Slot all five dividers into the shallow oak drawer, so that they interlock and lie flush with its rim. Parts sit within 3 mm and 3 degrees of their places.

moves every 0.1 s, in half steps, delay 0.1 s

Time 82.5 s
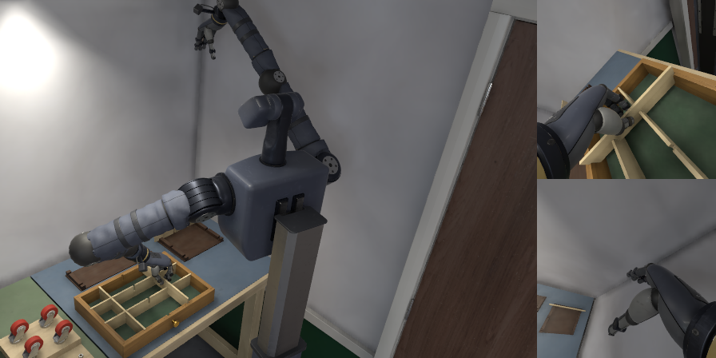C528 R458614696500600500441500581096t515488623i521606624m504606625r487607622l472604602e521618642 L443800592509599503416510447000t516458624i522440626m502446624r491467567l480467562e406710516

L502502499
hold
hold
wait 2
L500504500
L500510500499500498500
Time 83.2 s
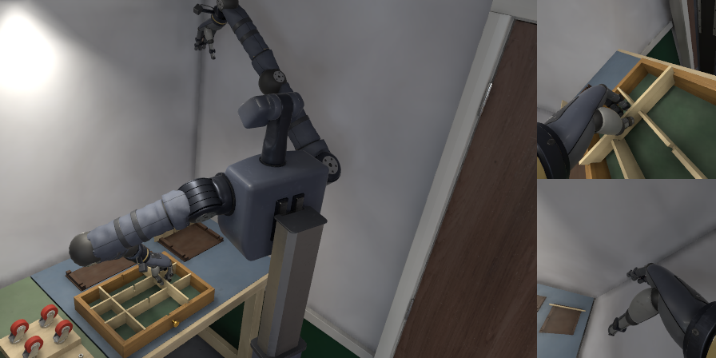C528 R457614696500600500441500581096t515488623i521606624m504606625r487607622l472604602e521618642 L444800592509600504416510447000t516458624i522440626m502446624r491467567l480467562e406710516

L498512501
L498512501
L500512500
L500512500
L500512500
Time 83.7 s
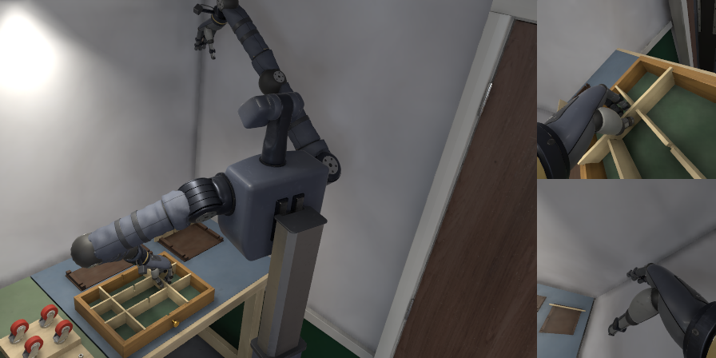C528 R458614696500600500441500581096t515488623i521606624m504606625r487607622l472604602e521618642 L444803592510599503416510447000t516458624i522440626m502446624r491467567l480467562e407712517

L500510500
L500506500
Re507498505
hold
hold
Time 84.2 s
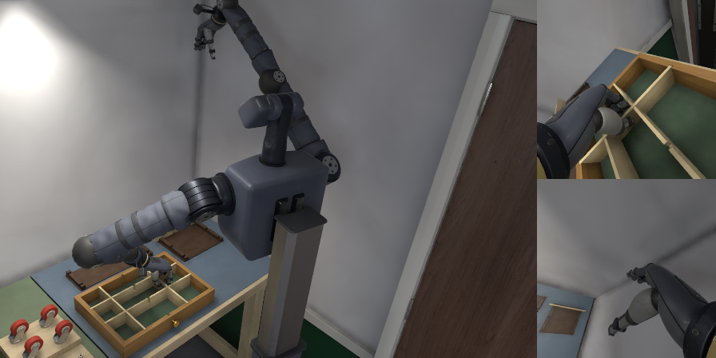C528 R457614696500600500441500581096t515488623i521606624m504606625r487607622l472604602e521618643 L443806592510599503416510447000t516458624i522440626m502446624r491467567l480467562e408713518

hold
hold
Lt501510500i500495500m500494500
Lt502508499
Lt504507499i499495500m500494500
Lt500511500i500494500m500494500
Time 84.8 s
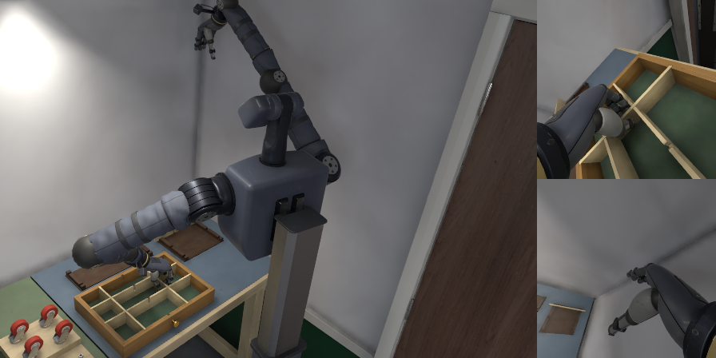C528 R457614696500600500441500581096t515488623i521606624m504606625r487607622l472604602e522618643 L443806592510599503416510447008t517463623i522437626m502443623r491467567l480467562e408713518

Lt498507501i500497500m500494500
Lt497504501m500496501
Lt498500501
Li501501500
Li501501501m500501500
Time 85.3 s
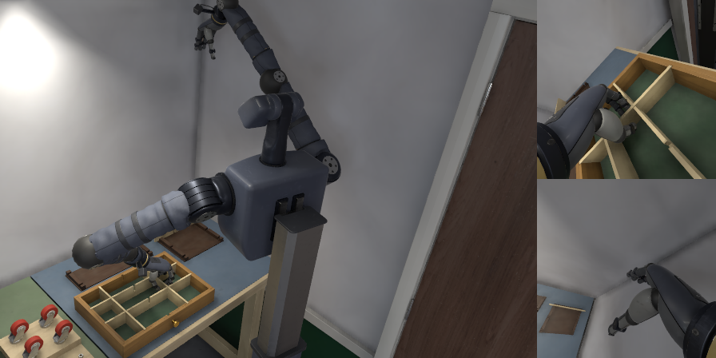C528 R457614696500600500441500581096t515488623i521606624m504606625r487607622l472604602e522618643 L443806592510599503416510447022t516472624i521433626m502435624r491467567l480467562e408713518

Li501501501
hold
hold
L502486499i499500499
L502472499i499497499
L500454500i499496499
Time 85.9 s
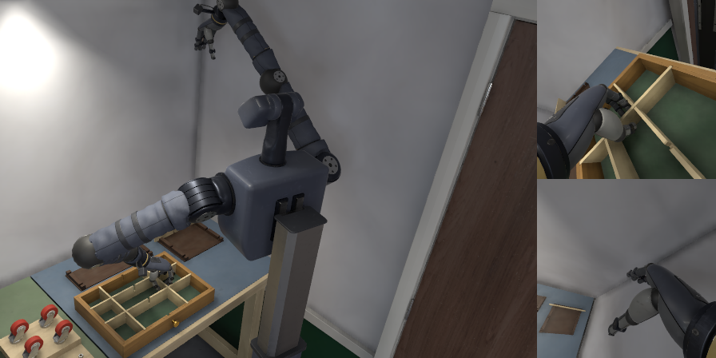C528 R457614696500600500441500581096t515488623i521606624m504606625r487607622l472604602e522618643 L443805592510599503416510447021t516471624i522435626m502436624r491467567l480467562e407713518

L500438500i500499500m501499501
L501432502t499501500
L501434502i500501500
L500448500
L498464501
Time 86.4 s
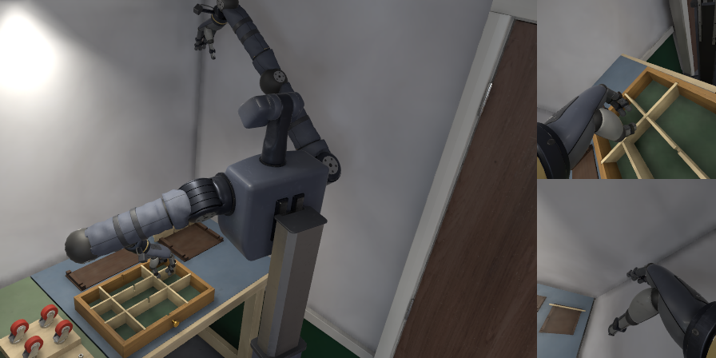C528 R458614696500600500441500581096t515488623i521606624m504606625r487607622l472604602e522618643 L444789592510599503416510447023t515472624i521433626m503435625r491467567l480467562e405704513

L500482500
Le495492504
hold
hold
hold
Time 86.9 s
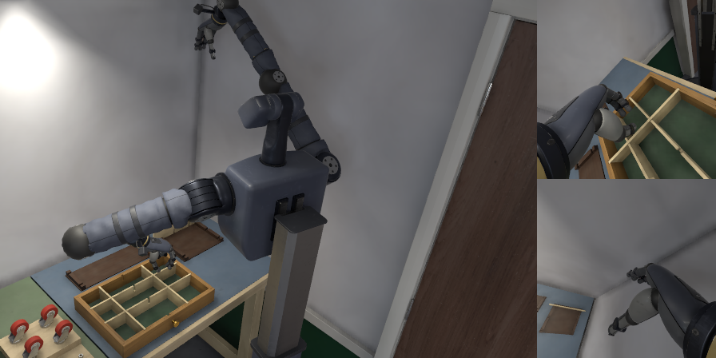C528 R457614696500600500441500581096t515488623i521606624m504606625r487607622l472604602e521618642 L444784592510599503416510447023t515472624i521433625m503435625r491467567l480467562e404701512

L501500502
L504502507498500501500
L507504515498502504500
L512506524497502505500e504526520
L514506532495500507500e506536526
